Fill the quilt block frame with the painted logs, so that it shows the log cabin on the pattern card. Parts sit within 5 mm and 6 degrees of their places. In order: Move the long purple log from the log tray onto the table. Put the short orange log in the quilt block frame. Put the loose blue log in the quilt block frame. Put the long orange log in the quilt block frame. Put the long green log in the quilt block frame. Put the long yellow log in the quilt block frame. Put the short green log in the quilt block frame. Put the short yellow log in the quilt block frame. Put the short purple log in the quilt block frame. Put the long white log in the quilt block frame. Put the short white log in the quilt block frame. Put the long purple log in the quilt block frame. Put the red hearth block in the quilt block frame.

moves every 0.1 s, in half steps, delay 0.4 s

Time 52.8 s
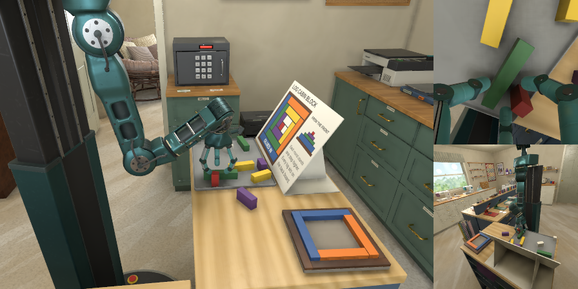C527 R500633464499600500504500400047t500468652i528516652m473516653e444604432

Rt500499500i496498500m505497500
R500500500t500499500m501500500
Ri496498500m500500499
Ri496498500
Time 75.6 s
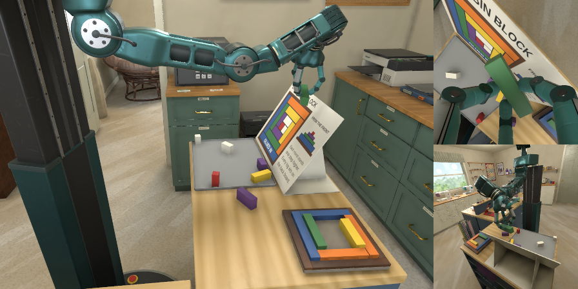C527 R571568479503598517531516406026t500482652i524514653m484509652e514539442

R542532385496560501500i493495497m504501499
R537558394496562501500i493495497m504501499
R532580403496560499500i493495497m504501499
R522596415498556499500i493495497m503501499
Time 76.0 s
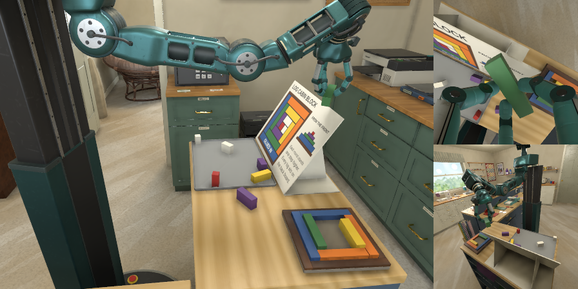C527 R581561453509599512498512401026t500482652i523514653m484509652e516535429

R513606424497550501500i493495497m503501499
R499616435497544501500i493495497m504501499
R486620443497538503500i493495497m504501499
R474622454498530506500i493495497m504501499
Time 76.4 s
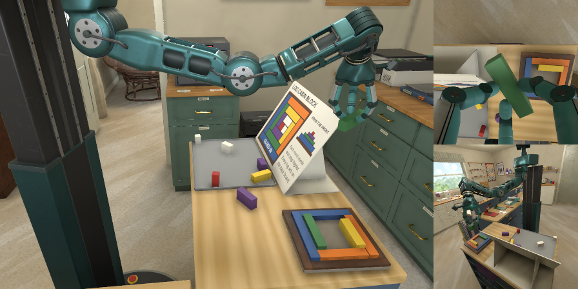C527 R589573429512599505454510412026t500482652i523514653m484509652e513542418

R463618463498526508500i493495497m504501499
R455610476499520510500i493495497m504501499
R454596488499512510500t500502499i493495497m504501499
R461570496500506508500i493495497m504501499
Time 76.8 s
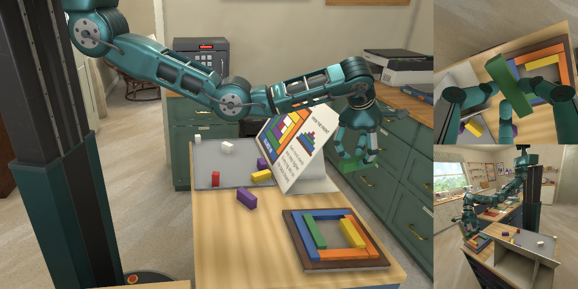C527 R590597414510599500427508432026t500482652i523513653m484509652e507556414

R472546502500502506500i493495497m504501499
R487522502i493495497m504501499
Ri493495497m504501499
Ri493495497m504501499
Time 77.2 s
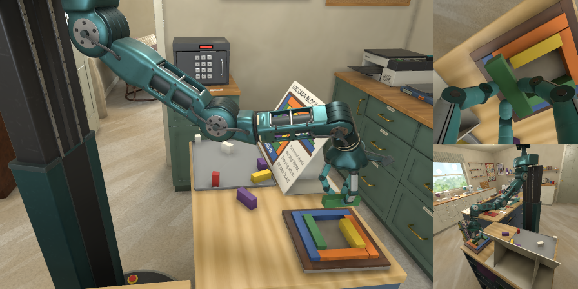C527 R580621408503600498417501444026t500482652i523513653m484509652e500568413

Ri493495497m504501499
Ri493495497m504501499
Ri493495497m504501499
R499500502i493495497m504501499
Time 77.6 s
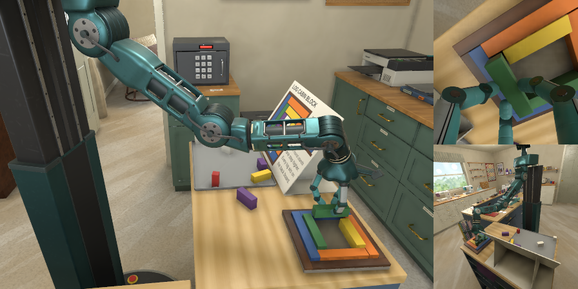C527 R577627408500600498417499445026t500482652i523514653m484509652e497571414

R499502502497502501500i493495497m504501499
R500506500i493495497m504501499
R500506500i493495497m504501499
R500506500i493495497m504501499
R499508497i493495497m504501499
R497508497i493495497m504501499
R496508499i493495497m504501499
